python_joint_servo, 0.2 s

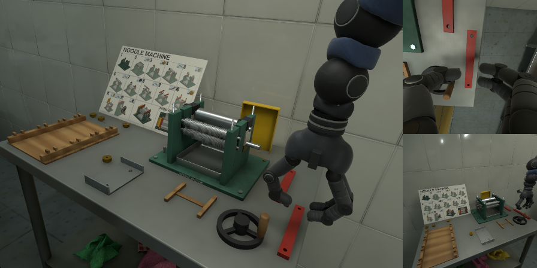R joints 83 85 -124 102 -51 -8 -137, 463 -700 859, 0 0 -100, -49 -87 0, 32, tips 0 -28 159, 15 27 160, -15 26 160. Torso joints 919. Camera 60 -482 1193, 91 -1 -42, 3 -100 8
arm.servo_j([1.456, 1.482, -2.157, 1.781, -0.885, -0.146, -2.383])
arm.gripper.move(0.032)
arm.move_thumb(0.000, -0.028, 0.159)
arm.move_index(0.015, 0.027, 0.160)
arm.move_middle(-0.015, 0.026, 0.160)
torso.move(0.919)

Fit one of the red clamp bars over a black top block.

arm.servo_j([1.446, 1.475, -2.160, 1.774, -0.873, -0.145, -2.383])
arm.move_thumb(0.000, -0.028, 0.158)
arm.move_index(0.015, 0.027, 0.159)
